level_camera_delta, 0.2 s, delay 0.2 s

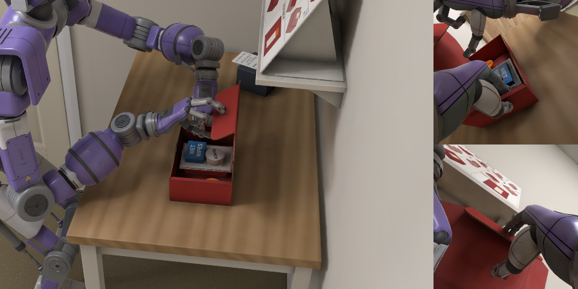R 35 937 1257, 94 33 -7, 33 -95 -2, 71, tips 15 3 124, 23 88 126, 6 89 126, -10 40 66. L -3 1054 1380, 0 100 0, 1 0 100, 5, tips 15 -38 124, 24 -57 126, 6 -59 124, -10 -43 56. Base. Camera 1892, 3 63 78, 100 -4 0

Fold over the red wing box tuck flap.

R488453495499501496507t500497500i500505500m500503500r500500500 L500500500500500500505t500503500i500497500m500497500r500501501 B500500500
